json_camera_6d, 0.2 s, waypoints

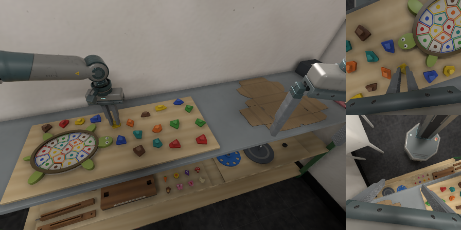R 314 45 394, 0 71 70, -98 -14 14, 128. L -256 30 731, 0 71 70, -100 5 -5, 17. Base. Camera 573, 0 -71 -71
{"right": {"position": [0.314, 0.045, 0.394], "rotation": [-0.200, 0.691, -0.695, -0.980, -0.140, 0.143], "gripper": 0.128}, "left": {"position": [-0.256, 0.030, 0.731], "rotation": [0.072, 0.700, -0.710, -0.997, 0.048, -0.053], "gripper": 0.017}, "base": [0.000, 0.000, 0.000]}

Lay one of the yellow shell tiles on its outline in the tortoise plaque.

{"right": {"position": [0.314, 0.045, 0.394], "rotation": [-0.200, 0.691, -0.694, -0.980, -0.140, 0.142], "gripper": 0.128}, "left": {"position": [-0.261, 0.012, 0.709], "rotation": [0.076, 0.703, -0.707, -0.997, 0.052, -0.056], "gripper": 0.000}, "base": [0.000, 0.000, 0.000]}
